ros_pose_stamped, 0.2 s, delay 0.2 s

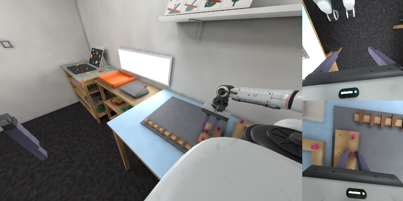R 176 -578 849, -1 21 -98, 100 5 0, 32. L 426 113 1087, 0 0 -100, 0 100 0, 128. Base. Head -45 35. Camera 132 -62 1351, 58 -58 -57, -71 -71 0
right_pose: {position: {x: 0.1757, y: -0.5778, z: 0.8488}, orientation: {x: -0.684, y: -0.722, z: -0.071, w: 0.077}}
right_gripper: {position: 0.0317}
left_pose: {position: {x: 0.4259, y: 0.1130, z: 1.0875}, orientation: {x: 0.000, y: 1.000, z: 0.000, w: 0.001}}
left_gripper: {position: 0.1280}
base: {forward: 0.0000, left: 0.0000, turn_left: 0.000}
head: {pan: -0.784, tilt: 0.611}

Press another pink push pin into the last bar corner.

right_pose: {position: {x: 0.1753, y: -0.5776, z: 0.8479}, orientation: {x: -0.684, y: -0.722, z: -0.071, w: 0.076}}
right_gripper: {position: 0.0000}
base: {forward: -0.0001, left: 0.0000, turn_left: 0.000}
head: {pan: -0.783, tilt: 0.611}
